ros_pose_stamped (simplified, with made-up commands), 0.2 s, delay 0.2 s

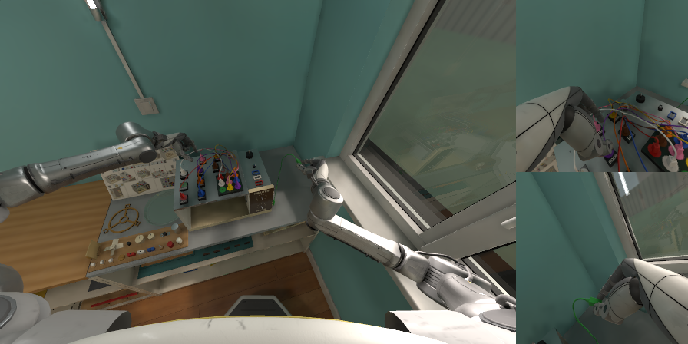R 623 -179 1127, 73 50 -46, 61 -78 12, 0, tips 17 38 134, 17 61 135, 7 49 68, -11 46 60. L 683 283 1122, -2 -45 -89, -99 11 -3, 22, tips 14 -24 134, 16 -77 136, 7 -47 80, -11 -43 72. Base. Head 0 49. Camera 132 0 1636, 66 0 -75, 0 -100 0
right_pose: {position: {x: 0.6229, y: -0.1787, z: 1.1265}, orientation: {x: -0.796, y: -0.307, z: -0.507, w: 0.120}}
right_gripper: {position: 0.0004}
right_thumb: {thumb_x: 0.0165, thumb_y: 0.0382, thumb_z: 0.1341}
right_index: {index_x: 0.0173, index_y: 0.0608, index_z: 0.1353}
right_middle: {middle_x: 0.0070, middle_y: 0.0487, middle_z: 0.0676}
right_ring: {ring_x: -0.0111, ring_y: 0.0464, ring_z: 0.0602}
left_pose: {position: {x: 0.6834, y: 0.2830, z: 1.1219}, orientation: {x: 0.646, y: -0.727, z: 0.167, w: 0.163}}
left_gripper: {position: 0.0215}
left_thumb: {thumb_x: 0.0143, thumb_y: -0.0242, thumb_z: 0.1337}
left_index: {index_x: 0.0165, index_y: -0.0770, index_z: 0.1356}
left_middle: {middle_x: 0.0070, middle_y: -0.0468, middle_z: 0.0798}
left_ring: {ring_x: -0.0107, ring_y: -0.0431, ring_z: 0.0715}
base: {forward: 0.0000, left: 0.0000, turn_left: 0.000}
head: {pan: 0.001, tilt: 0.850}

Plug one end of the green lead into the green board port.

right_pose: {position: {x: 0.7083, y: -0.1548, z: 1.1720}, orientation: {x: -0.780, y: -0.315, z: -0.526, w: 0.126}}
right_gripper: {position: 0.0000}
right_thumb: {thumb_x: 0.0175, thumb_y: 0.0499, thumb_z: 0.1302}
right_index: {index_x: 0.0192, index_y: 0.0494, index_z: 0.1314}
right_middle: {middle_x: 0.0069, middle_y: 0.0485, middle_z: 0.0681}
right_ring: {ring_x: -0.0110, ring_y: 0.0465, ring_z: 0.0601}
left_pose: {position: {x: 0.6961, y: 0.2355, z: 1.1347}, orientation: {x: 0.623, y: -0.745, z: 0.161, w: 0.175}}
left_gripper: {position: 0.0216}
left_thumb: {thumb_x: 0.0148, thumb_y: -0.0243, thumb_z: 0.1338}
left_index: {index_x: 0.0163, index_y: -0.0766, index_z: 0.1356}
left_middle: {middle_x: 0.0069, middle_y: -0.0470, middle_z: 0.0795}
left_ring: {ring_x: -0.0107, ring_y: -0.0429, ring_z: 0.0710}
base: {forward: -0.0001, left: 0.0000, turn_left: 0.000}
head: {pan: -0.001, tilt: 0.850}
